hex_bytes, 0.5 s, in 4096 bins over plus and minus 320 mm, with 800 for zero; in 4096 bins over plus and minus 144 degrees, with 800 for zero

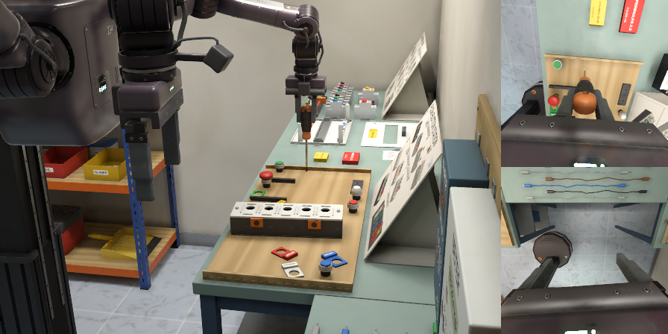R -125 283 743, 0 100 0, -15 0 -99, 110. L 139 526 1771, -1 100 0, 97 1 -24, 31. Base. Camera 711, -1 35 94, 100 4 0

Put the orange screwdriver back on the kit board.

7FD80280080080080000070A80A85E800800800BF3800800800
